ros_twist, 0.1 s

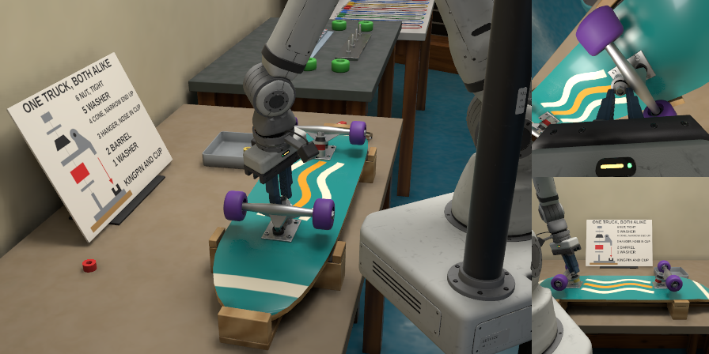R 302 278 957, 20 -16 -97, -31 92 -22, 18. Base. Camera -651 718 1489, 83 -36 -43, -41 -91 -3

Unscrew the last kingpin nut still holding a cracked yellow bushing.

twist: {linear: {x: 0.002, y: 0.000, z: 0.026}, angular: {x: 0.17, y: -0.21, z: -0.81}}
gripper: {position: 0.028}
cmd_vel: {linear: {x: 0.000, y: 0.000}, angular: {z: 0.00}}
